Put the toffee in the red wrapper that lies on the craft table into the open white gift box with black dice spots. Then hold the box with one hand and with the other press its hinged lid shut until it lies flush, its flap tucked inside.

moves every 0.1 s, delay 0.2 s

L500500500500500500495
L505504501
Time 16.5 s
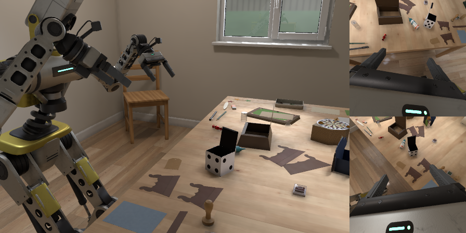C519 R462547462568566533555486417110e393561403 L489569585554568451433500426110e418584638

L513510502500501500489
L522518502
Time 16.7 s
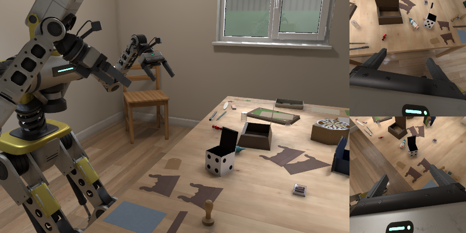C519 R462547462568566533555486417110e393561403 L490570585554568451433500426096e418584638

L530526501501501500489
L534531501501502501500
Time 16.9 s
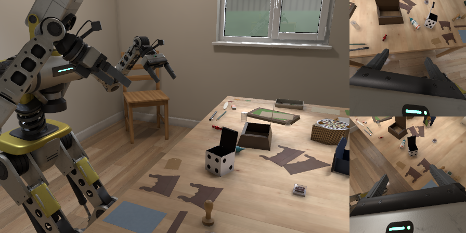C519 R462547462568566533555486417110e393561403 L494573585554568450432500427096e418584638

L537532502500502501489
L538532503500502500500
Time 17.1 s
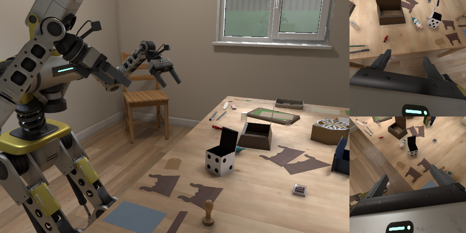C519 R462547462568566533555486417110e393561403 L502580585552569450431500428085e420583639

L538532503501502499490
L538532503501502500500
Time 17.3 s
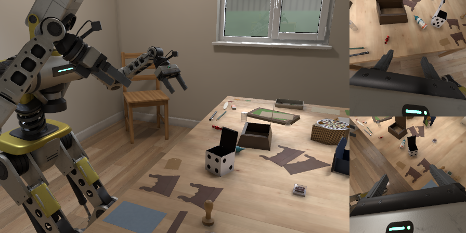C519 R462547462568566533555486417110e393561403 L512589586551569449429499429064e423582639

L538532503501502500489
L538532502500502500500
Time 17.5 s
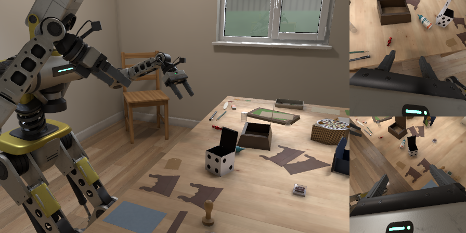C519 R462547462568566533555486417110e393561403 L518594587550570449428500430064e427580639

L538531502500502500491
L537530503
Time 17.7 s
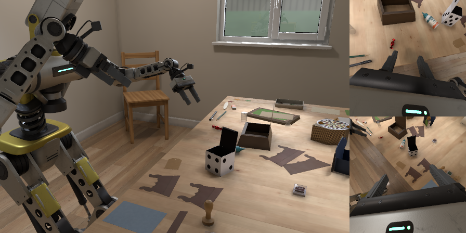C519 R462547462568566533554486417110e393561403 L529603587548570447427499432044e433577639

L535529504501501500496
L529523503
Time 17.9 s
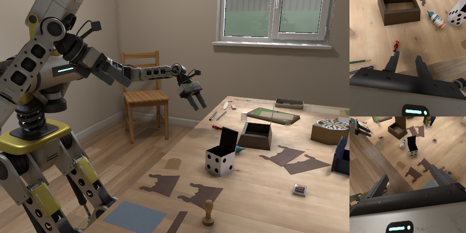C519 R462547462568566533554486417110e393561403 L536610588547571447426499433040e440574638

L522515501500501499500
L512509500
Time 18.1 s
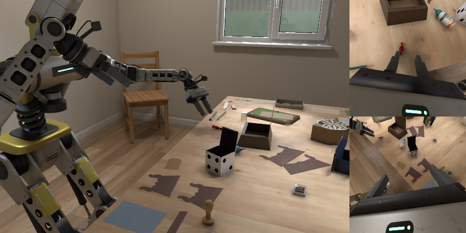C519 R462547462568566533554486417110e393561403 L542614588547571447426500433040e445575635

L505504500
hold
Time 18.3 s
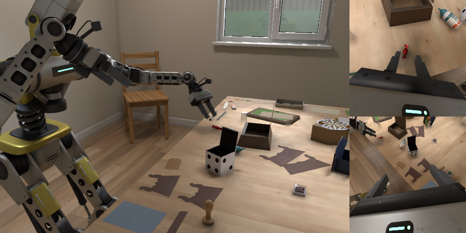C519 R462547462568566533555486417110e393561403 L544616588547571447425500434040e448577633

hold
L501501499500500500497
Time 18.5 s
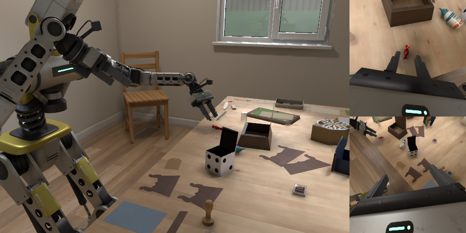C519 R462547462568566533555486417110e393561403 L544616588547571447425500434040e448578632

L504506497500500500496
L507513493500500500497
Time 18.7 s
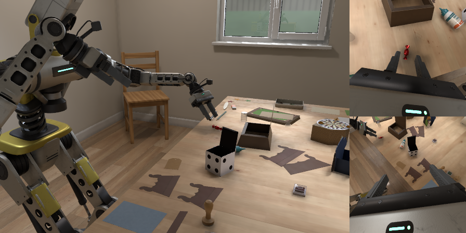C519 R462547462568566533555486417110e393561403 L544616588547571447425500434037e448578632

L510517491
L511519490
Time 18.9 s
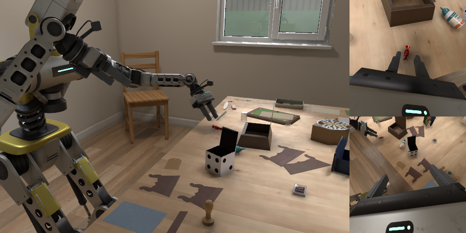C519 R462547462568566533555486417110e393561403 L546619587547571447425500434034e449580630

L510517491
L508514493
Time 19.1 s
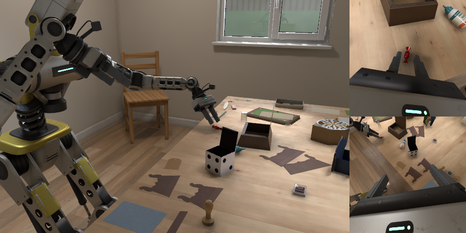C519 R462547462568566533555486417110e393561403 L548623585547571447425500434034e452582627

L504507496
L501502499
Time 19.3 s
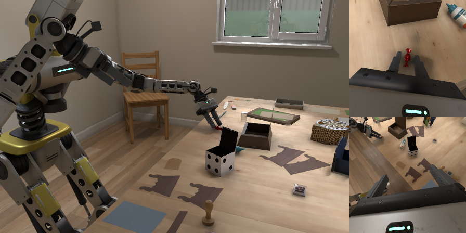C519 R462547462568566533555486417110e393561403 L550627583547571447425500434034e453584624

hold
L500500500500500500497
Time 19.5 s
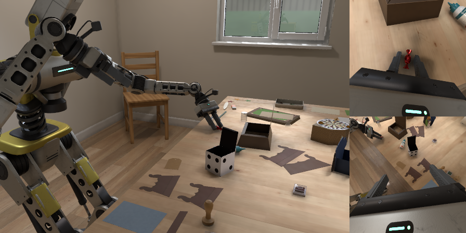C519 R462547462568566533555486417110e393561403 L550627583547571447425500434034e454585624

L500500500500500500496
L500500500500500500497
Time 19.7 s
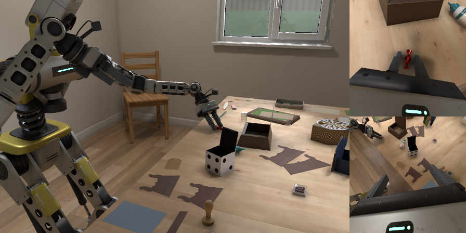C519 R462547462568566533555486417110e393561403 L550627583547571447425500434030e454585624

hold
L500500500500500500497
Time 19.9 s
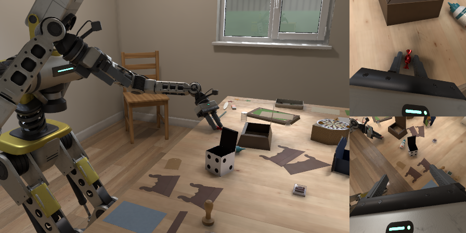C519 R462547462568566533555486417110e393561403 L550627583547571447425500434028e454585624

hold
L500500500500500500497
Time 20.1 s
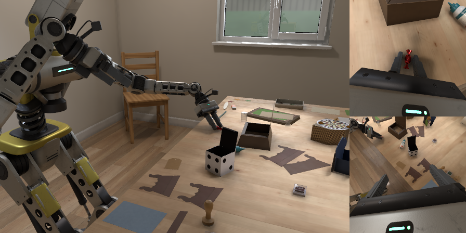C519 R462547462568566533555486417110e393561403 L551627583547571447425500434025e454585624

hold
L500500500500500500497
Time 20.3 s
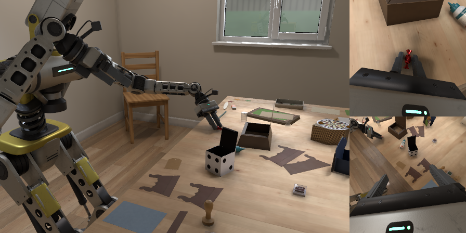C519 R462547462568566533555486417110e393561403 L551627583547571447425500434022e454585624

hold
L500500500500500500497
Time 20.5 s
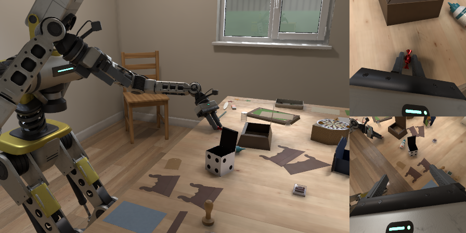C519 R462547462568566533555486417110e393561403 L551627583547571447425500434019e454585624

hold
L500500500500500500497
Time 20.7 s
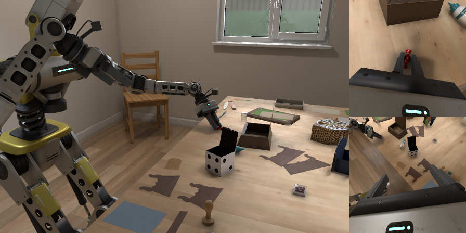C519 R462547462568566533555486417110e393561403 L551627583547571447425500434016e454585624

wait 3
L499489497501497501500
L498478493501494503500
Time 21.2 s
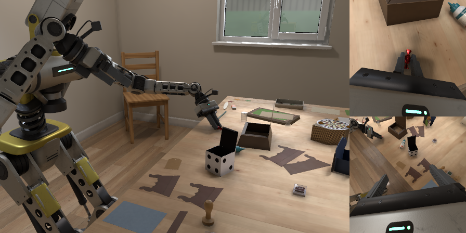C519 R462547462568566533555486417110e393561403 L551627583547571447425500434016e454585624

L496470483501492504500
L495468472502489506500
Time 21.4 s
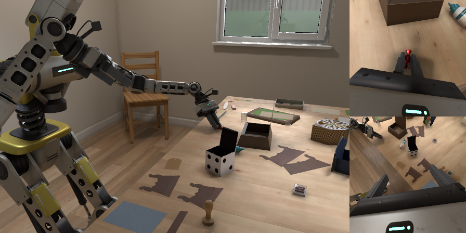C519 R462547462568566533555486417110e393561403 L550624582548572449427500431016e454582626

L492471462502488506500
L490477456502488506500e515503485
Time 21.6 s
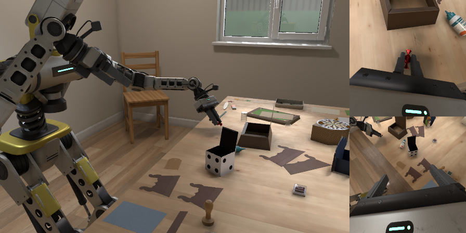C519 R462547462568566533555486417110e393561403 L549615575549575455434497425016e455579626

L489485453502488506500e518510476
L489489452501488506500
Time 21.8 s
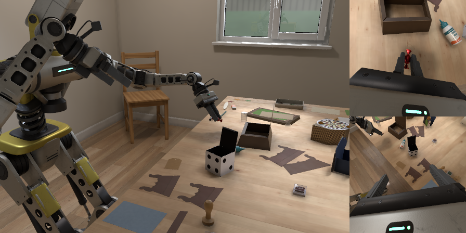C519 R462547462568566533555486417110e393561403 L547611568549577459439497421016e458579623

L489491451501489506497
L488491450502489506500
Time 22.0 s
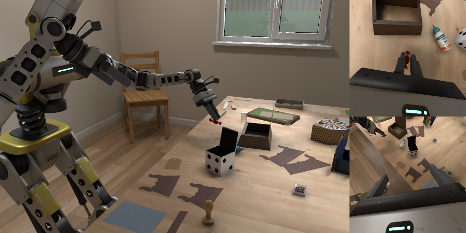C519 R462547462568566533555486417110e393561403 L544608555549580466449495414014e463582617

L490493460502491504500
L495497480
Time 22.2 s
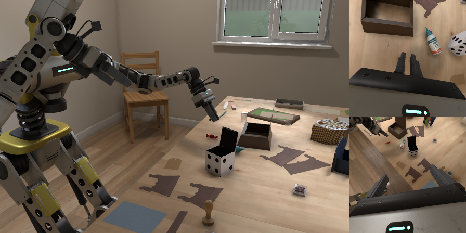C519 R462547462568566533555486417110e392561403 L542606544548583471457494410014e468584609

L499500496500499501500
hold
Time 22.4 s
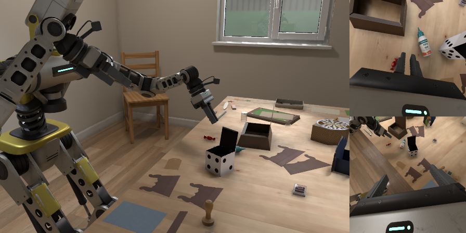C519 R462547462568566533555486417110e392561403 L540605539548584474460495409014e470584604

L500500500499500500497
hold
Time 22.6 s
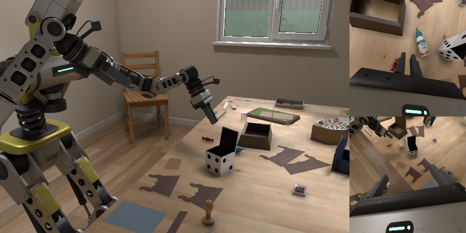C519 R462547462568566533555486417110e392561403 L540605539548584474460494408010e470584604

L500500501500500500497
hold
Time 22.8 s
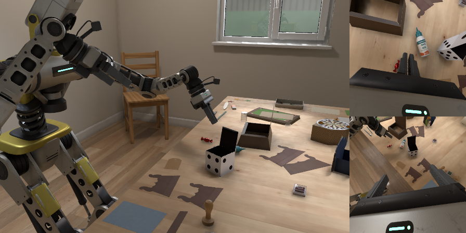C519 R462547462568566533555486417110e392561403 L540605539548584474460494408005e470584604

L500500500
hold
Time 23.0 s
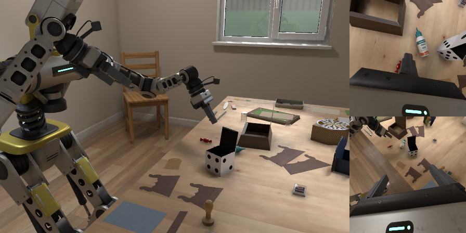C519 R462547462568566533555486417110e392561403 L540605539548584474460494408000e470584605

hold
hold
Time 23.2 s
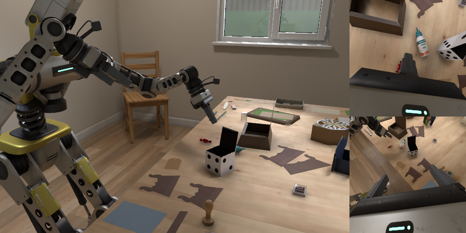C519 R462547462568566533555486417110e392561403 L540605539548584474460494408000e470584604

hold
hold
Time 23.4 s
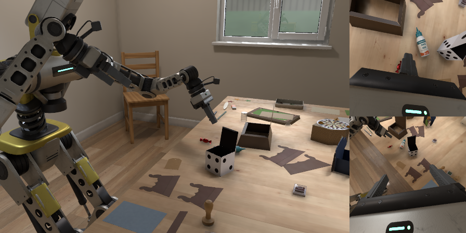C519 R462547462568566533555486417110e392561403 L540605539548584474460494408000e470584604

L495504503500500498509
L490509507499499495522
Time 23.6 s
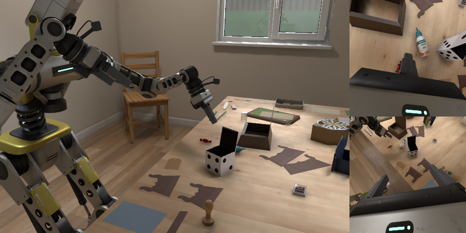C519 R462547462568566533555486417110e392561403 L540605539548584474460494408000e470584604

L484513511499499492500
L480517513499499491513
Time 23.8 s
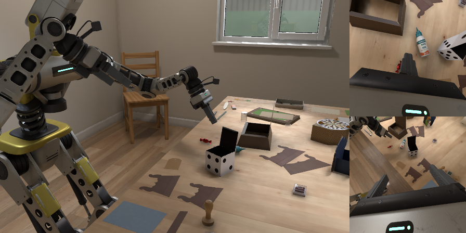C519 R462547462568566533555486417110e392561403 L539606540550583474460495408020e467585608

L479517513499499491500
L481516513499499491505
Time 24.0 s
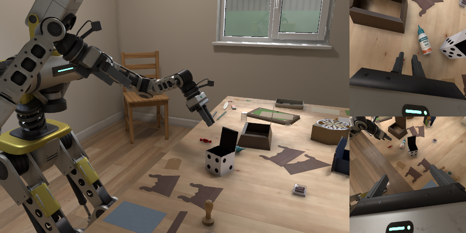C519 R462547462568566533555486417110e392561403 L535609543555579474461497408034e462587614

L485512510499499493500
L490508506499499495500
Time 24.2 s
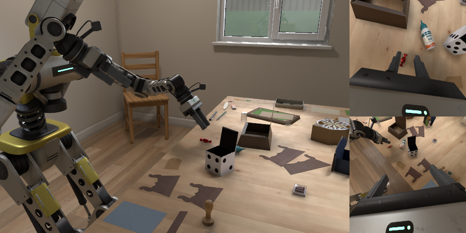C519 R462547462568566533555486417110e392561403 L529614546562574473462499408040e456587620

L495504503
hold
